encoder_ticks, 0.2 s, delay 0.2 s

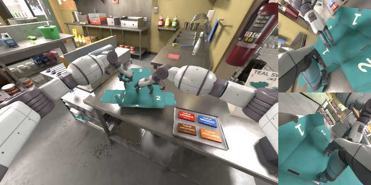R joints 95 38 -81 91 83 -47 -36, 800 -41 25, 28 -3 -96, 17 99 2, 79, tips 22 10 153, 30 110 154, 6 109 154. L joints 93 31 -65 73 83 -66 -61, 891 111 59, 32 14 -94, -3 99 14, 0, tips 24 -39 134, 29 -59 133, 9 -55 79. Torso joints 472. Base. Head 0 42. Camera 202 1 550, 74 0 -67, 0 -100 0
3134,2483,1126,3086,2990,1512,1635,79,22,10,153,30,110,154,6,109,154,3104,2402,1304,2883,2989,1296,1356,0,24,-39,134,29,-59,133,9,-55,79,472,0,0,2048,2049,2526

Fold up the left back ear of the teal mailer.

3125,2482,1125,3077,2993,1521,1627,79,26,8,154,30,107,154,6,108,154,3052,2497,1296,3082,2818,1462,1438,0,27,-58,124,32,-45,124,9,-55,79,472,0,0,2048,2049,2526
